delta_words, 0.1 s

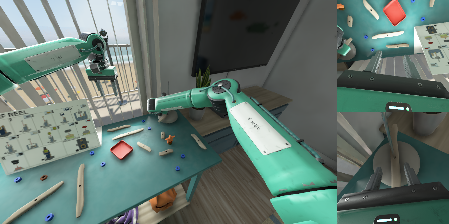R -21 502 668, 28 69 67, 92 0 -39, 52. L -287 263 496, -1 100 0, -99 -1 -12, 53. Base. Head -7 36. Camera 600, 1 60 80, 100 -1 0

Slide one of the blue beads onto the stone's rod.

R left 14 up 7 near 17 ccw 9 L away 1 tipaway 0 B500500500
